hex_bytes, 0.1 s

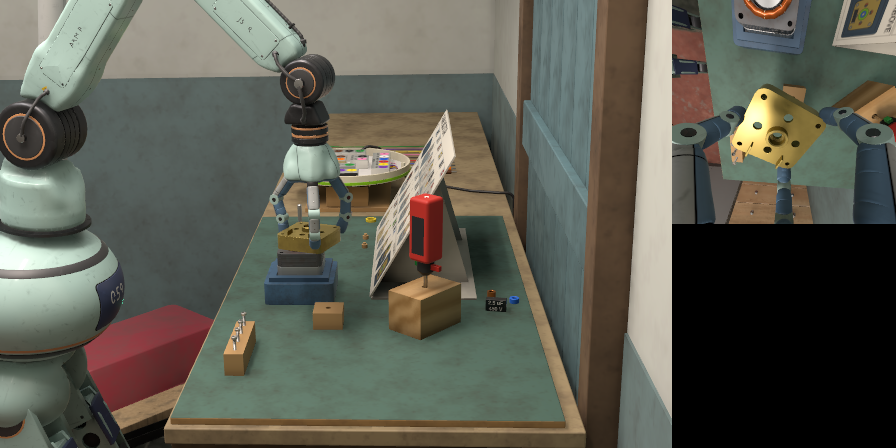R -50 512 1628, 1 100 0, 89 -1 -45, 90, tips 0 -55 146, 45 26 147, -45 26 147. Base. Camera 693, -1 29 96, 100 2 0

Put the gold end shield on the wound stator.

8587AA7CB8018178FB789800800800800800800800800800800800800
